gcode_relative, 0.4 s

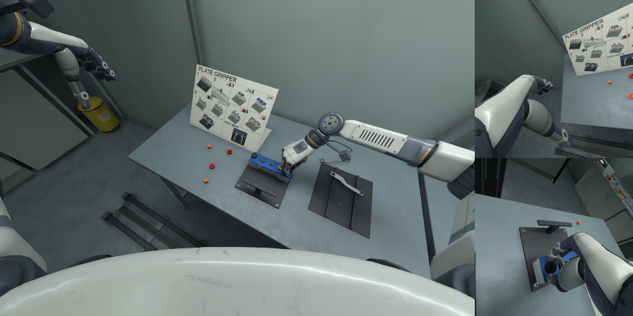R 451 -203 83, 0 0 -100, -34 94 0, 15, tips 11 29 124, 26 58 126, 7 60 125, -9 40 58, -21 40 53. L 472 337 413, 0 0 -100, -100 0 0, 96, tips 15 12 123, 21 -106 124, 4 -106 125, -13 -107 122, -28 -104 102. Camera 123 2 626, 58 1 -82, 1 -100 0

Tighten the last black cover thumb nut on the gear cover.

T1 G91 G1 X-0.6 Y-0.1 Z-0.2 A-0.2 B0.3 C-14.1 S0.3
T1 M100 (thumb) 1.8 0.1 -0.1
T1 M100 (index) -0.9 -0.2 -0.3
T1 M100 (ring) -0.9 1.6 -1.1
